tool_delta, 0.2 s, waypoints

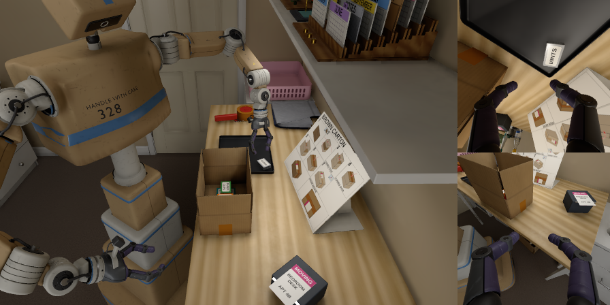R -215 703 467, 70 50 50, 58 0 -81, 50, tips 0 -33 146, 0 33 146. L 128 757 1037, 3 94 -35, 81 18 55, 55, tips 0 36 146, 0 -36 147. Base. Camera 872, -1 60 80, 100 2 0

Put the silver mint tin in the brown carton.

R499501500500500500499t500499500i500500500 L517520504487514513501t500500500i500500500 B500500500
